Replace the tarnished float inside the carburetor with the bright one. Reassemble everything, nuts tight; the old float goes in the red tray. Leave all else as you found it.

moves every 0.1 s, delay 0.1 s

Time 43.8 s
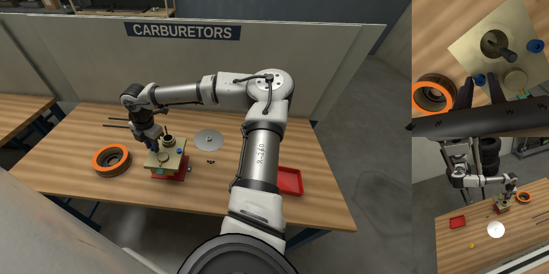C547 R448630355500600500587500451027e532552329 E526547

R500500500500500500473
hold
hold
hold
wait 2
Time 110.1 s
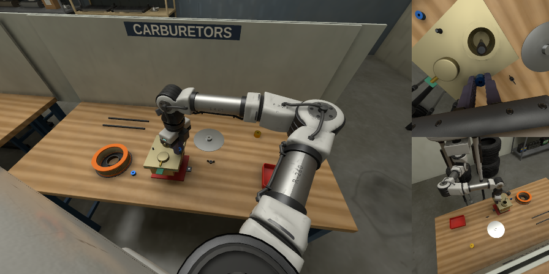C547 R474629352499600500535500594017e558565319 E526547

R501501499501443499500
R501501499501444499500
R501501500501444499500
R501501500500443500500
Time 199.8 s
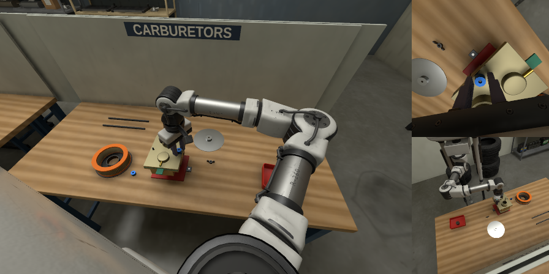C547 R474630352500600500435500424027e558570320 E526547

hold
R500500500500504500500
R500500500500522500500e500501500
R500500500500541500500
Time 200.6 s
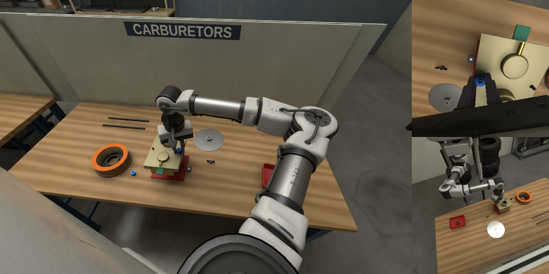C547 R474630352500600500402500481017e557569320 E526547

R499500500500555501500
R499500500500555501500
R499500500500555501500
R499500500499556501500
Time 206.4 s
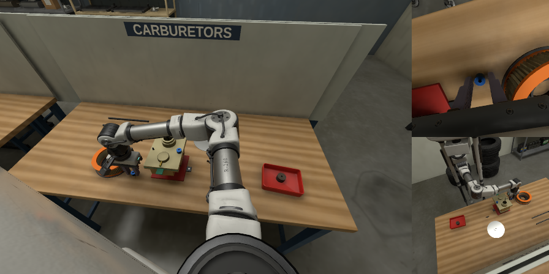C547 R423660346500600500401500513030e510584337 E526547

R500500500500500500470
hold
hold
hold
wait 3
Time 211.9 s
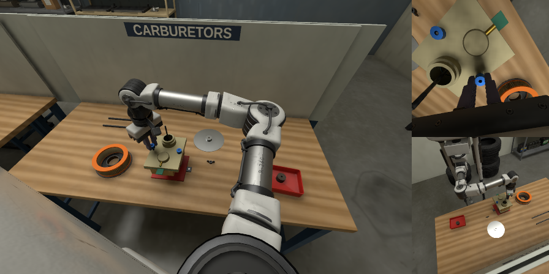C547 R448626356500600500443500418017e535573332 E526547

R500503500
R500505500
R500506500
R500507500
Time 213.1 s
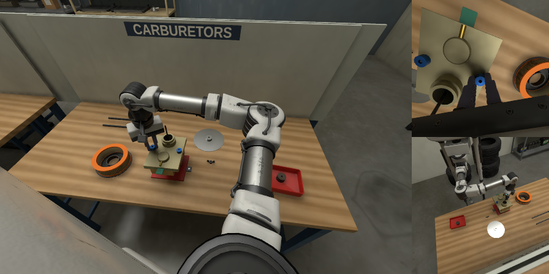C547 R448628356500600500406500466017e535574332 E526547

R500501500499560500500e500500500
R500501500499560500500
R500501500499560501500
R500501500499560501500
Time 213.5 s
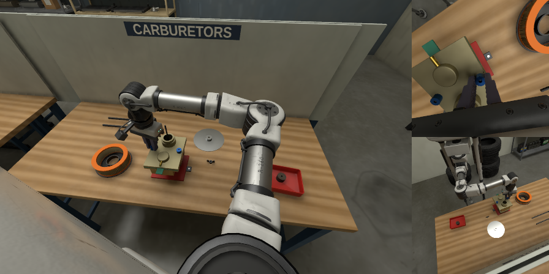C547 R448628356500600500412500548017e535573332 E526547

R500501500499560500500e500499500
R500501500499559500500
R499501500499559500500
R499501500500560500500
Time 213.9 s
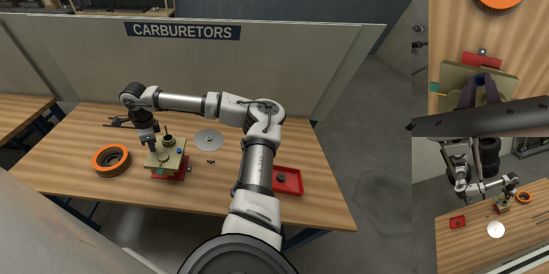C547 R448629356500600500476500597017e535572332 E526547

R499501500500560501500e500500500
R499501500500560501500
R499501500499560500500
R499501501499560501500
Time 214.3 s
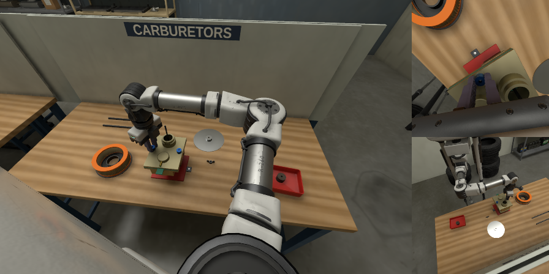C547 R448629355500600500557500582017e535571332 E526547

R499501501500559501500
R499501501500559500500
R499501501499560500500e500499500
R499501501500560501500
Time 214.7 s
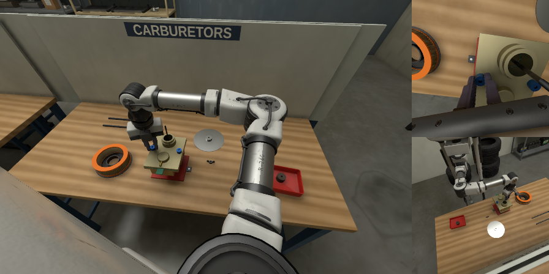C547 R448629356501600500600499503017e534569332 E526547

R499501501500560501500
R499501501500560501500
R499501501500560501500
R499501501499559501500
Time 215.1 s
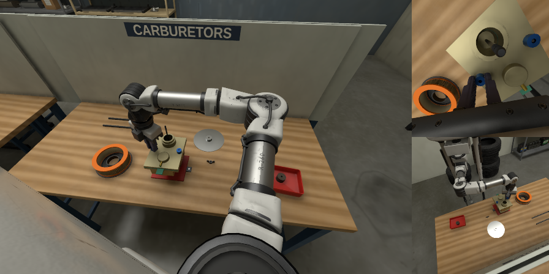C547 R448629356500600500569500427017e534566332 E526547

R499501501499556501510e499499500
R499501501500537501500
hold
hold
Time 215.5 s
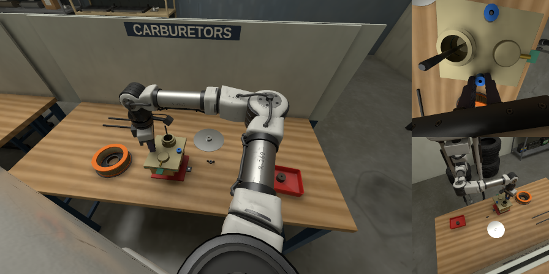C547 R448629356500600500523500403019e534565332 E526547

R500501500500500500500
hold
R500500500500496500500
R500500500500476500500
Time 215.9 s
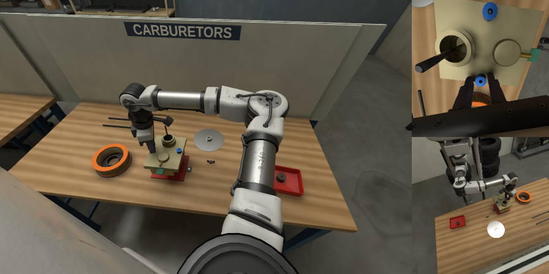C547 R448629356500600500524500403027e534566332 E526547

R500500500500455500500
R500500500500443500500
R500500500501441500500
R500500500501440500500
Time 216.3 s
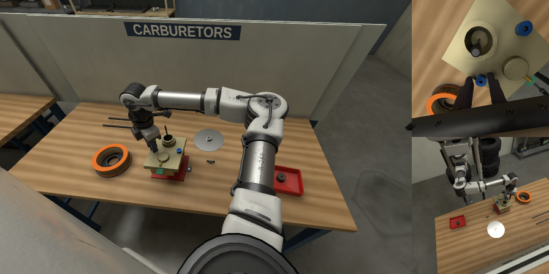C547 R448629356500600500575500434027e534567332 E526547

R500500500501440500500
R500500500500440500500
R500500500501441500500
R500500500501441500500e499507501
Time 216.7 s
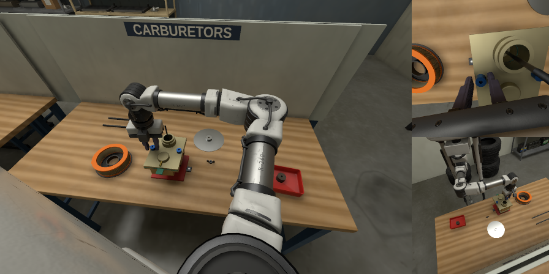C547 R448629356500600500599500511027e535568332 E526547

R500500500501440500500
R500500500500440500500
R500500500501440500500
R500500500501440500500
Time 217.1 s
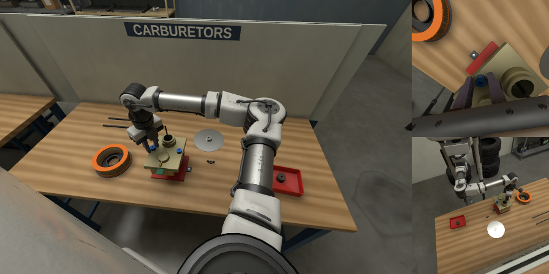C547 R448629356500600500549500587027e535571332 E526547

R500500500501440500500
R500500500500441499500
R500501500500441500500
R500501500500440500500
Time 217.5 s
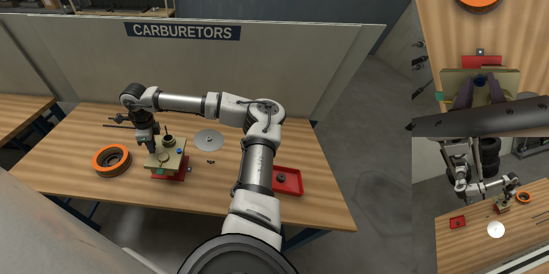C547 R448629356500600500479500598027e535572332 E526547

R500500500501440500500e501506500
R500499500501440500500
R500500500501441500500
R500500500500441500500
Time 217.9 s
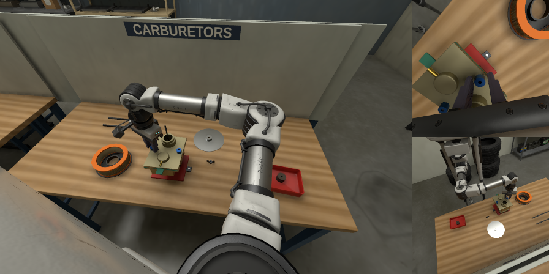C547 R448629356500600500408500540027e535574332 E526547

R500500500500440500500
R500500500501440500500
R500500500501440500500
R500500500501440500500
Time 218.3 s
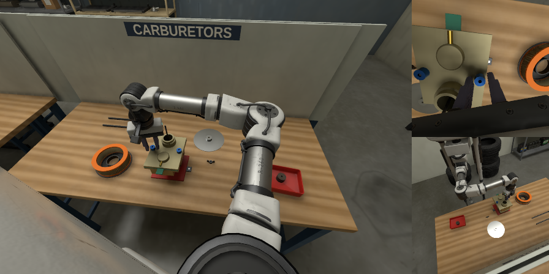C547 R448629356500600500405500468027e535574332 E526547

R500500500500444499500
R500501500500464499500
R500500500500485500500
R500500500
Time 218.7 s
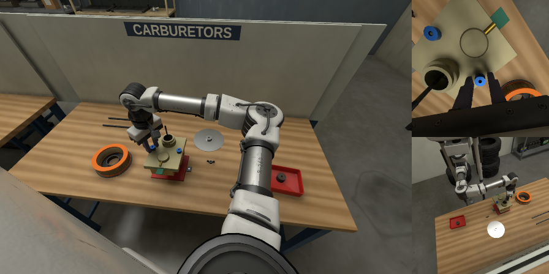C547 R448629356500600500443500418027e534574332 E526547

hold
R500500500500501500473
hold
R500500500
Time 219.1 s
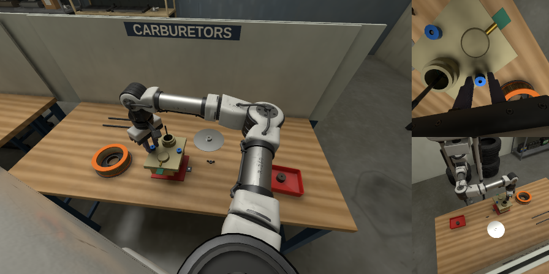C547 R448629356500600500443500418027e535574332 E526547

hold
hold
hold
R500500500500503500500
R500500500500523500500e500502500
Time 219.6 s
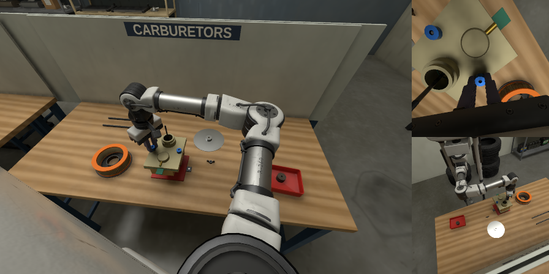C547 R448629356500600500442500418017e534574332 E526547

R500500500500545500500
R500500500500557500500
R500500500499559500500
R500500500499560500500e501501500
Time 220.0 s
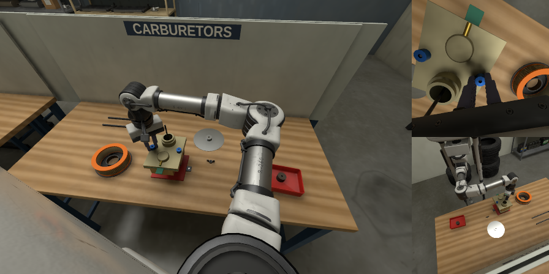C547 R448628356500600500406500466017e535573332 E526547

R499500500499560500500
R499500500499560500500
R499500500499559501500
R499500500500559501500
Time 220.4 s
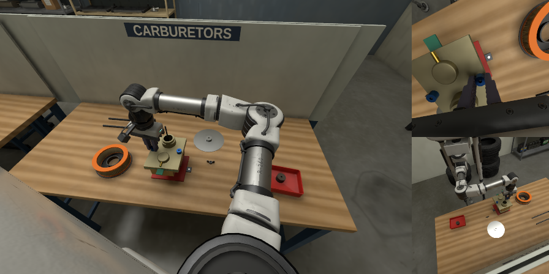C547 R448630356501600500408500538017e534574332 E526547

R499500500500560501500
R499501500499560501500
R499501500499560501500e499499500
R498501500500560501500
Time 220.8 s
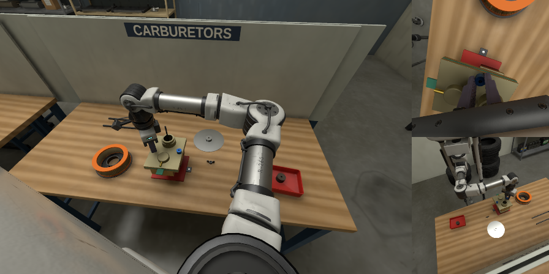C547 R448630356500600500476500597017e535572332 E526547

R498501500500560500500
R498501501499560501500e500499500
R498501501499559501500
R498501501500559501500
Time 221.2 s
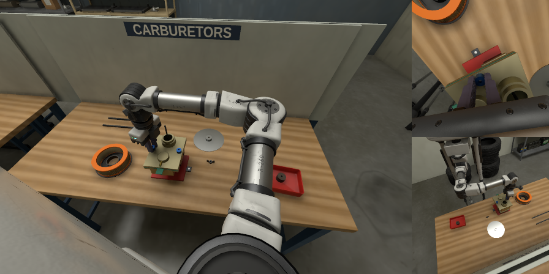C547 R448629356501600500548500588017e534571332 E526547

R499501501500560501500e499497500
R499501501500560501500
R499501501499560501500
R499501501499560501500
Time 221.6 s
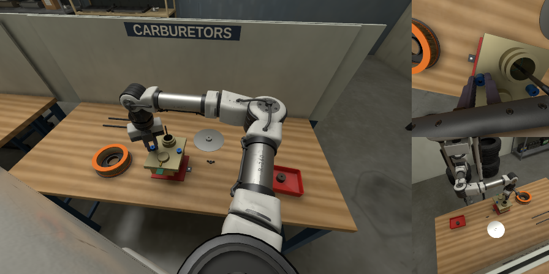C547 R448629355500600500599500514017e535569332 E526547

R499501501500560501500e499498500
R499501501500560500500
R499501501499560501500
R499501501500560501500
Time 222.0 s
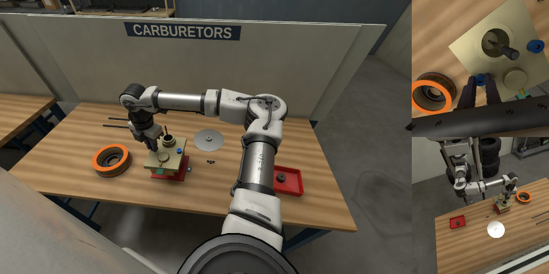C547 R448629355501600500583500444017e534568332 E526547

R499501501500556500510
R499501501500536500500
R500501501500515501500
hold
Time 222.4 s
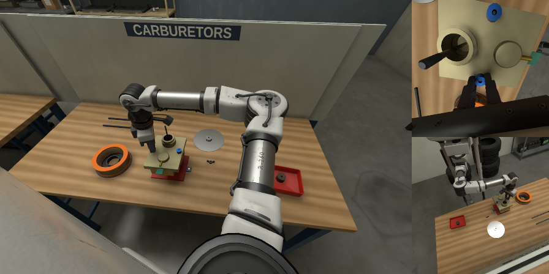C547 R448629356501600500525500403017e534565332 E526547

R500500500500496500500e502504500
R500499500500476500500e499506501
R500500500500455500500
R500500500500443500500
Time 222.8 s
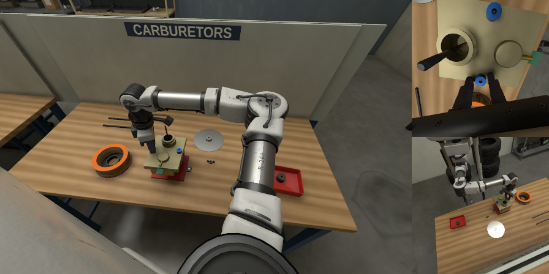C547 R448629356500600500542500409027e535567332 E526547

R500500500501441500500
R500500500501440500500
R500500500501440500500
R500500500501440500500
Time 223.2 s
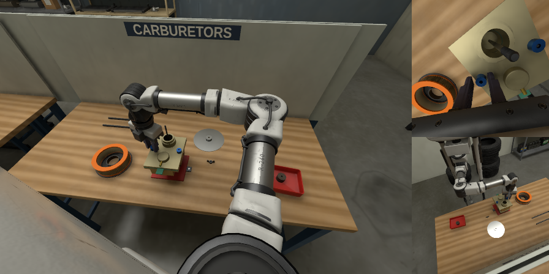C547 R448629356500600500592500460027e535568332 E526547

R500500500501441500500
R500500500501441500500
R500500500500440500500
R500500500500440500500e499508501
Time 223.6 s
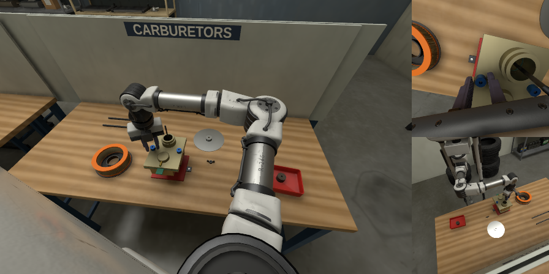C547 R448629356500600500591500541027e535570332 E526547

R500500500501440500500
R500500500501440500500
R500500500501440500500
R500500500501441500500
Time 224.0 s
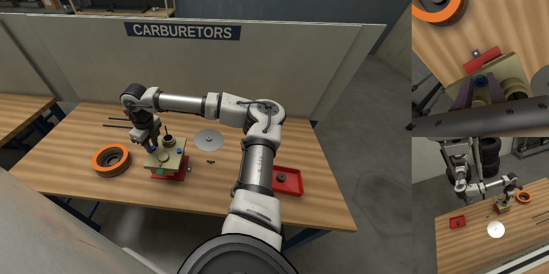C547 R448630356500600500530500595027e535572332 E526547

R500500500501441500500
R500500500500440500500
R500500500500440500500
R500500500501440500500
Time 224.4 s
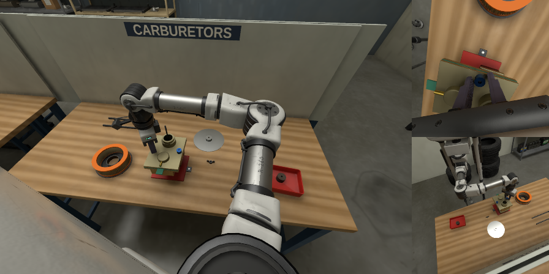C547 R448630356500600500449500586027e535573332 E526547

R500500500501441500500
R500500500501441499500
R500500500501440499500e498506501
R500500500500440500500
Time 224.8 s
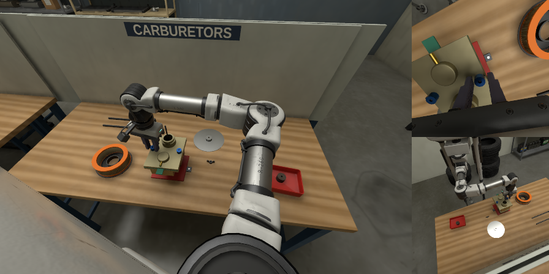C547 R448630356500600500401500510027e534574332 E526547

R500501500500440500500
R500501500501441500500
R500500500501444500500
R500499500500463500500
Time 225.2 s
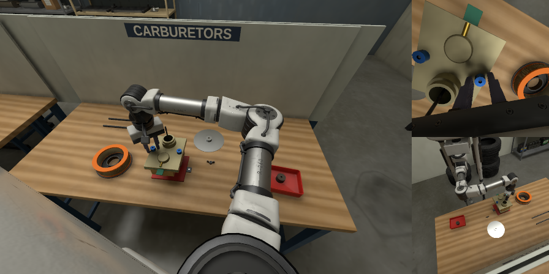C547 R448631356500600500419500441027e535576332 E526547

hold
R500500500
hold
R500500500500500500473
hold
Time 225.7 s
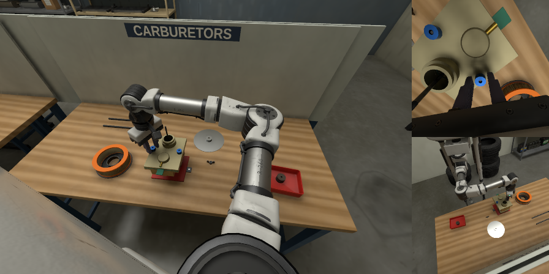C547 R448630356500600500443500418027e535576332 E526547

hold
hold
hold
hold
R500500500500504500500
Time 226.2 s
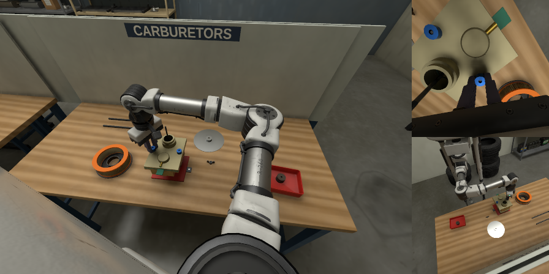C547 R448630356500600500443500418018e535576332 E526547

R500500500500523500500
R500501500500545500500
R500501500500557500500
R500501500499559500500e500502500
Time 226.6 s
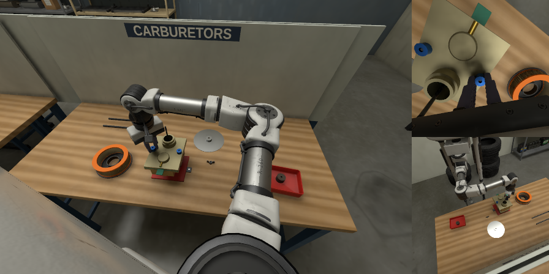C547 R448630356500600500415500448017e535575332 E526547

R500501500499560500500
R500501500499560500500
R499501499499560500500
R499501499499559501500
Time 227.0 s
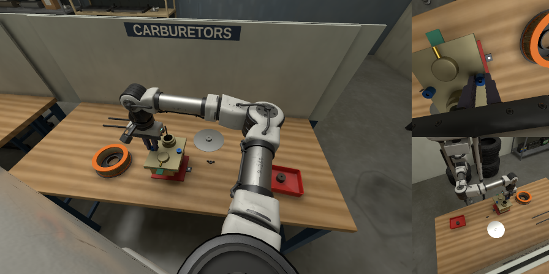C547 R448630356500600500404500528017e534574332 E526547

R499501500499559501500
R499501500499560501500e500501500
R498501500499560501500
R498501500499560501500
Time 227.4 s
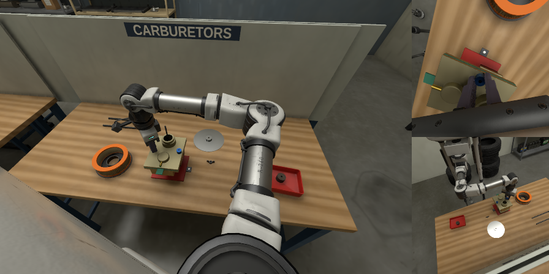C547 R448630356501600500457500590017e534573332 E526547

R498501500500560501500
R498501500500560501500
R498501501500559501500e500500500
R498501501500559501500
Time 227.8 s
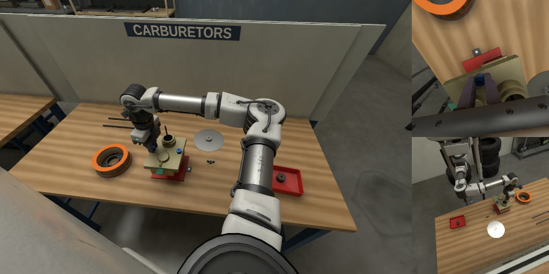C547 R448630355501600500538500592017e535571332 E526547

R498501501500560501500
R498501501499560501500
R498501501499560501500
R498501502500560501500e500499500
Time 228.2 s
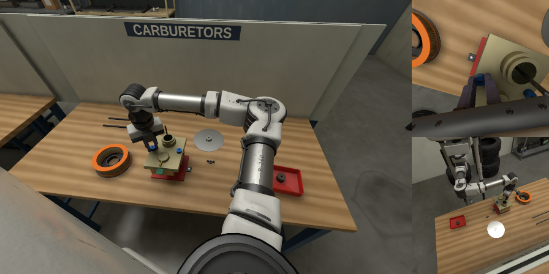C547 R448630355501600500594500534017e534570332 E526547

R499501502500560501500
R499501502500560501500
R499501502500560501500
R499501502500560501500
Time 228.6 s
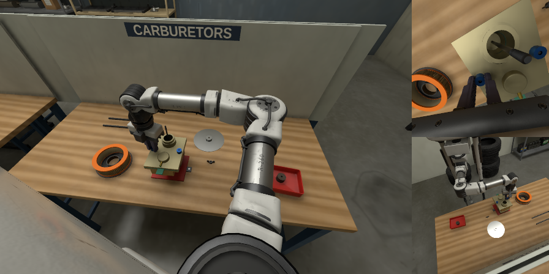C547 R448630355501600500588499452017e534569332 E526547

R499501501500559501500
R500501501500556501510e502499499
R500501501500537501500
hold
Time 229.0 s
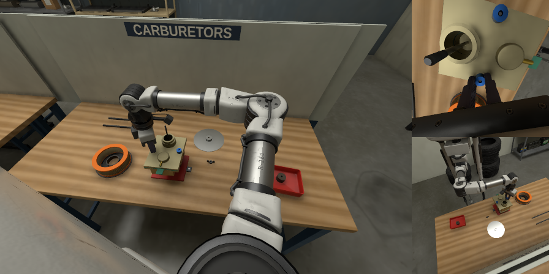C547 R448629355500600500525500403022e534567332 E526547

hold
R500500500500496500500
R500499500500477500500
R499500500500455500500
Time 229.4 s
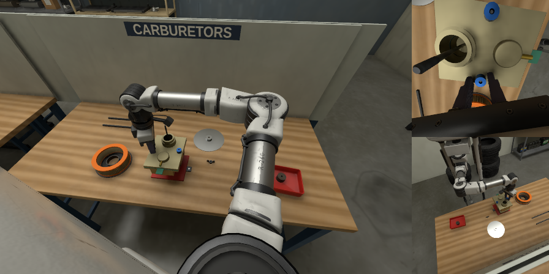C547 R448630356500600500534500406027e534567332 E526547

R500500500500443500500
R500500500501441500500
R500500500501440500500
R500500500501440500500
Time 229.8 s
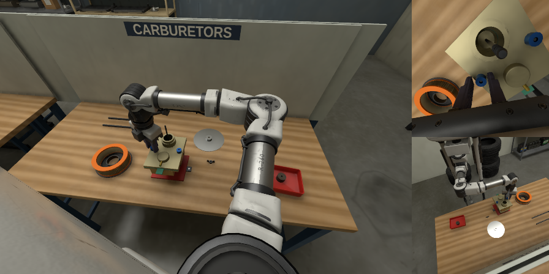C547 R448630356500600500592500460027e535569332 E526547

R500500500500440500500
R500500500500440500500
R500500500501440500500
R500500500501441500500
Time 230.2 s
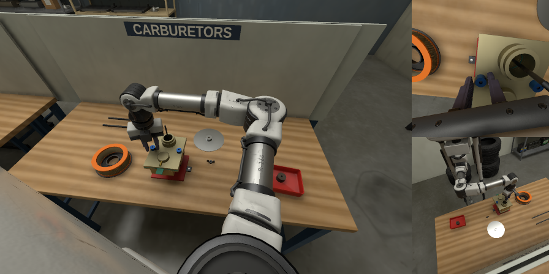C547 R448630356500600500591500542027e535570332 E526547

R500500500501441500500e499508501
R500500500501440500500
R500500500500440500500
R500500500500440500500
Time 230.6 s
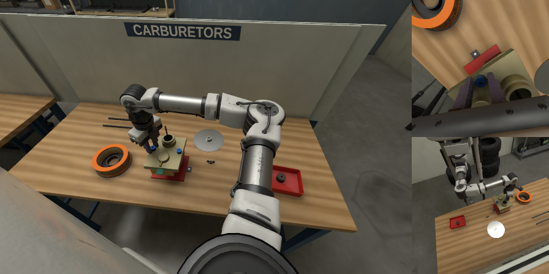C547 R448630355500600500540500592027e535573332 E526547

R500500500501441500500
R500500500501441500500
R500500500501440500500
R500500500500440500500
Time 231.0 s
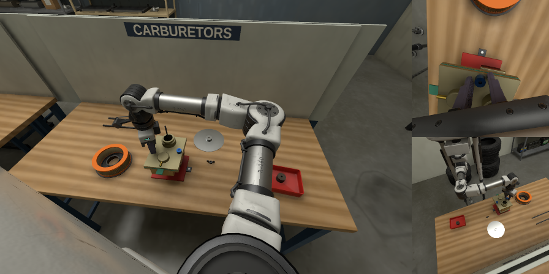C547 R448630356500600500449500586027e535573332 E526547

R500500500500440500500
R500500501501440500500
R500500500501440500500
R500500500501441500500e500504500
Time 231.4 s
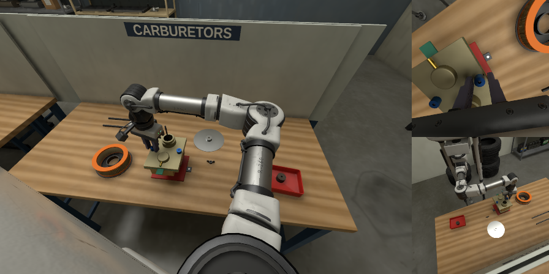C547 R448630356500600500405500530027e535574332 E526547

R500500500500441500500
R500501500501440499500
R500500500501440499500
R500500500501444500500
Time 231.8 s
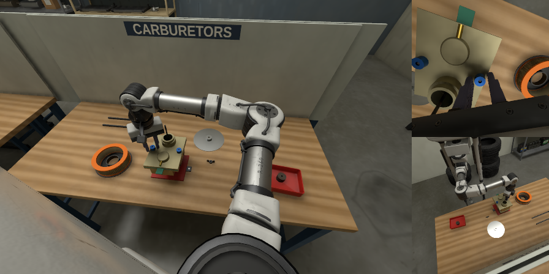C547 R448629356500600500420500441027e534574332 E526547

R500500500500464500500
R500500500500485500500
hold
R500500500
